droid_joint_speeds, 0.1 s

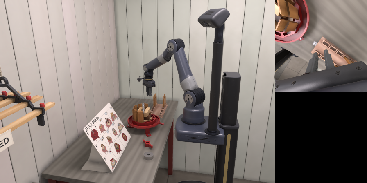R joints 35 32 86 0 61 -88, 429 -263 204, 0 1 -100, 79 -61 0, 20. Torso joints 577. Base. Camera 20 1513 817, 26 -92 -31, -96 -26 -3

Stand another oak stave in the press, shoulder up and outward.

[0.45, 0.48, -0.62, 0.02, 0.13, -1.34, 0.82, 0.000, 0.000, 0.000, 0.00]
